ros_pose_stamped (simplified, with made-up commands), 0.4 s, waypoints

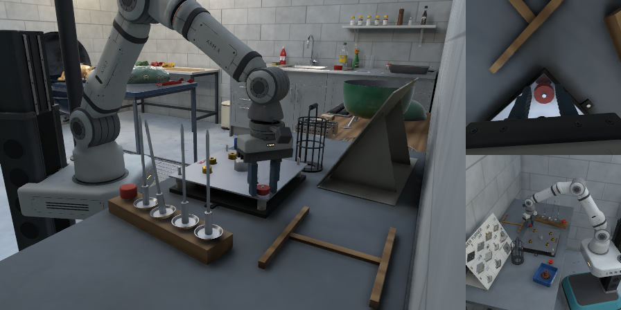R 563 -251 49, 0 0 -100, -88 -47 0, 39. Base. Camera 565 -950 356, -9 94 -31, 99 10 1
pose: {position: {x: 0.5630, y: -0.2515, z: 0.0489}, orientation: {x: -0.857, y: 0.515, z: 0.002, w: 0.000}}
gripper: {position: 0.0386}
base: {forward: 0.0000, left: 0.0000, turn_left: 0.000}

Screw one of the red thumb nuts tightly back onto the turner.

pose: {position: {x: 0.5631, y: -0.2515, z: 0.0490}, orientation: {x: -0.910, y: 0.415, z: 0.002, w: 0.000}}
gripper: {position: 0.0000}
